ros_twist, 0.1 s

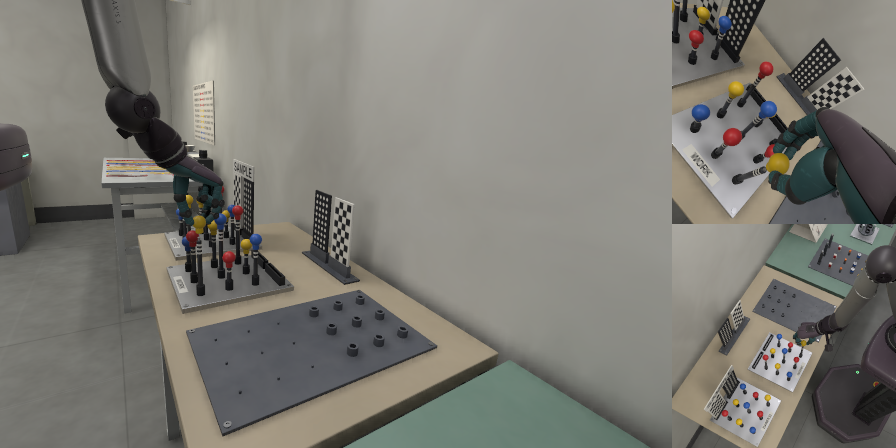R 391 176 1005, 0 0 -100, 87 49 0, 20, tips 15 29 124, 24 63 126, 6 64 125, -10 43 56, -22 42 51. Base. Camera 369 -553 1208, 40 87 -27, 91 -40 8

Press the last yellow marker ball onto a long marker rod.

twist: {linear: {x: 0.000, y: -0.004, z: -0.037}, angular: {x: 0.00, y: 0.00, z: 0.00}}
gripper: {position: 0.005}
thumb: {thumb_x: 0.000, thumb_y: 0.000, thumb_z: 0.000}
index: {index_x: 0.000, index_y: 0.000, index_z: 0.000}
middle: {middle_x: 0.000, middle_y: 0.000, middle_z: 0.000}
ring: {ring_x: 0.000, ring_y: 0.000, ring_z: 0.000}
little: {little_x: 0.000, little_y: 0.000, little_z: 0.000}
cmd_vel: {linear: {x: 0.000, y: 0.000}, angular: {z: 0.00}}
